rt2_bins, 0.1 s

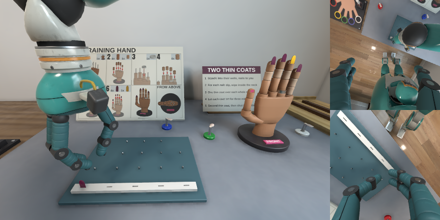R 427 25 87, -1 0 -100, -53 85 0, 14, tips 0 -16 146, 12 15 146, -12 15 147. L 353 113 405, 0 0 -100, 0 -100 0, 126, tips 0 75 145, 12 -74 147, -12 -74 147. Base. Head -20 24. Camera 194 -31 262, 86 -31 -41, -34 -94 0

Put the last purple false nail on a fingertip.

0 128 134 122 128 128 119 226 128 128 128 128 128 128 128 128 128 128 128 128 128 128 128 0 128 128 128 128 128 128 128 128 128 128 128 128 128 128
